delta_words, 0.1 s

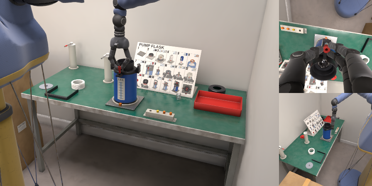R -102 557 1541, 1 100 0, -97 1 26, 12, tips 0 -18 176, 15 17 178, -15 16 177. Base. Camera 846, 1 43 90, 100 -2 0

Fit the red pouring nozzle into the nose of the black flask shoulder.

R left 1 down 6 tipleft 1 close 12t500508497i500493498m500493497 B500500500
